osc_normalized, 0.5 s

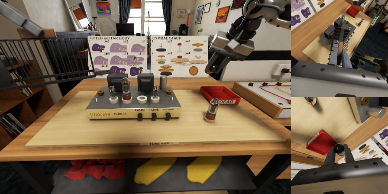R 600 -236 176, 43 13 -89, 29 92 27, 27. L 442 284 308, 35 -61 -71, -87 -50 0, 14. Base. Head 3 30. Camera 131 5 310, 86 5 -50, 5 -100 0

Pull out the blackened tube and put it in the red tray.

[0.136, -0.415, -0.388, -0.297, -0.342, 0.322, 1.00, 0.000, 0.000, 0.000, 0.000, 0.000, 0.000, 1.00, 0.000, 0.000, 0.000, 0.000, 0.000]
